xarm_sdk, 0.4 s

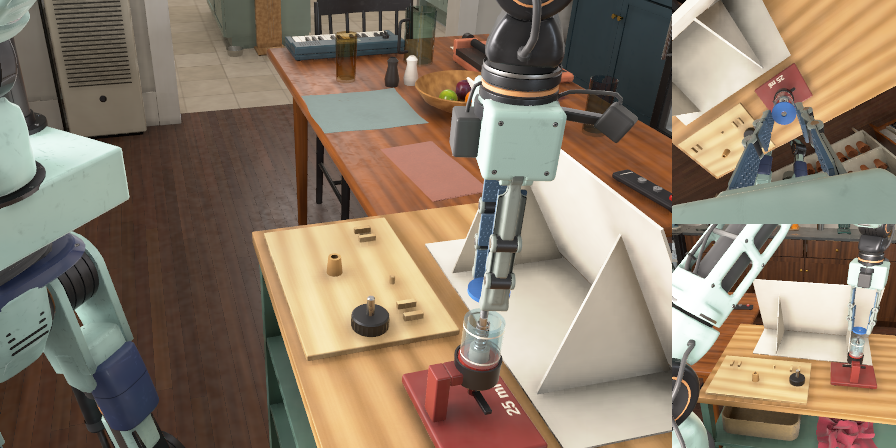R 625 123 191, 0 0 -100, 47 -88 0, 40. Base. Camera 770 -431 566, -43 75 -50, 87 50 1
arm.set_servo_cartesian([624.8, 123.1, 191.0, 179.9, 0.1, 27.8])
arm.set_gripper_position(244)
base.move(0.0, 0.0, 0.0)

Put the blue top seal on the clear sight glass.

arm.set_servo_cartesian([625.1, 122.8, 171.7, 179.9, 0.1, 20.5])
arm.set_gripper_position(197)
